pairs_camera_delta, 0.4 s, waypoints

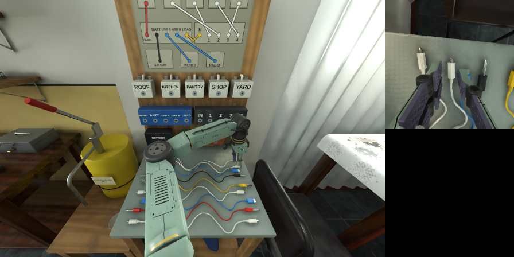R 247 176 701, 17 82 55, 10 54 -84, 23. Base. Head 0 33. Camera 578, 0 -84 -54

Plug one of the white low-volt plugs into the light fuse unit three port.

position x=+1 y=+23 z=+15 rotation rx=+0.1 ry=+0.2 rz=+0.0 | head pan=+0.1 tilt=+0.0
